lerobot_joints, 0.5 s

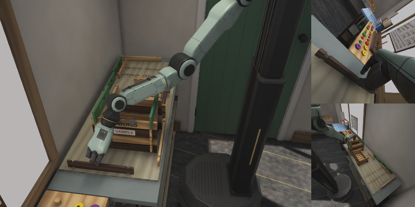R joints -39 41 43 17 -47 -57, 638 511 81, 31 -5 -95, 14 99 -1, 5, tips 19 39 149, 21 74 150, 8 52 90, -13 48 79. Torso joints 787. Base. Camera 294 1272 948, 10 -81 -58, -99 -12 -1
{"j1.pos": -39.2, "j2.pos": 40.9, "j3.pos": 43.2, "j4.pos": 17.5, "j5.pos": -47.0, "j6.pos": -56.7, "grip.pos": 4, "thumb_x.pos": 19.4, "thumb_y.pos": 38.9, "thumb_z.pos": 148.7, "index_x.pos": 21.3, "index_y.pos": 73.5, "index_z.pos": 149.8, "middle_x.pos": 8.1, "middle_y.pos": 52.1, "middle_z.pos": 89.6, "ring_x.pos": -13.2, "ring_y.pos": 48.4, "ring_z.pos": 79.2, "t1.pos": 786.6, "forward.pos": 0.0, "left.pos": 0.0, "turn_left.pos": 0.0}

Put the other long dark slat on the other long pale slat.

{"j1.pos": -39.2, "j2.pos": 42.0, "j3.pos": 38.1, "j4.pos": 18.9, "j5.pos": -43.0, "j6.pos": -58.5, "grip.pos": 4, "thumb_x.pos": 19.6, "thumb_y.pos": 38.9, "thumb_z.pos": 148.8, "index_x.pos": 21.3, "index_y.pos": 73.4, "index_z.pos": 149.7, "middle_x.pos": 8.1, "middle_y.pos": 52.1, "middle_z.pos": 89.7, "ring_x.pos": -13.1, "ring_y.pos": 48.0, "ring_z.pos": 78.8, "t1.pos": 786.5, "forward.pos": 0.0, "left.pos": 0.0, "turn_left.pos": 0.0}
